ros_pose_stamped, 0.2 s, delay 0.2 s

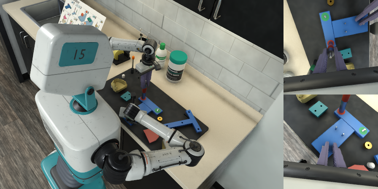R 369 41 40, 42 37 -83, 66 -75 0, 14. L 507 127 133, 0 0 -100, -100 0 0, 22. Base. Camera -187 -547 1073, 49 49 -73, 76 -64 9
right_pose: {position: {x: 0.3694, y: 0.0407, z: 0.0402}, orientation: {x: -0.894, y: -0.340, z: -0.272, w: 0.102}}
right_gripper: {position: 0.0137}
left_pose: {position: {x: 0.5065, y: 0.1275, z: 0.1326}, orientation: {x: -0.707, y: 0.707, z: -0.001, w: 0.002}}
left_gripper: {position: 0.0215}
base: {forward: 0.0000, left: 0.0000, turn_left: 0.000}

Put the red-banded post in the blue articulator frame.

right_pose: {position: {x: 0.3696, y: 0.0408, z: 0.0323}, orientation: {x: -0.896, y: -0.341, z: -0.266, w: 0.100}}
left_pose: {position: {x: 0.5068, y: 0.1274, z: 0.1275}, orientation: {x: -0.324, y: 0.946, z: 0.000, w: -0.003}}
left_gripper: {position: 0.0000}
base: {forward: -0.0001, left: 0.0000, turn_left: 0.000}
